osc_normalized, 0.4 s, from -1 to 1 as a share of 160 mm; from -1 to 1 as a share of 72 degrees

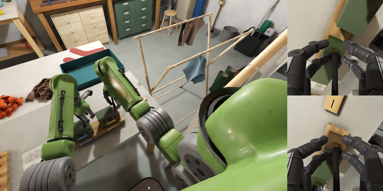R 544 -147 1008, 0 0 -100, -91 -41 0, 24, tips 19 -20 146, 18 20 147, -18 20 146, -18 -20 147. L 543 23 1007, 0 0 -100, -91 -41 0, 23, tips 18 20 147, 18 -20 147, -18 -20 147, -18 20 147. Base. Camera 98 -42 1622, 52 -34 -79, -54 -84 0

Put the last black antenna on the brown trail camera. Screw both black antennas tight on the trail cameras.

[0.063, 0.071, 0.002, 0.000, 0.002, 0.632, 0.62, 0.000, 0.000, 0.000, 0.000, 0.000, 0.000, 0.000, 0.000, 0.000, 0.000, 0.000, 0.000, 0.055, 0.070, 0.003, -0.004, 0.002, 0.634, 0.63, 0.000, 0.000, 0.000, 0.000, 0.000, 0.000, 0.000, 0.000, 0.000, 0.000, 0.000, 0.000, 0.000, 0.000, 0.000]
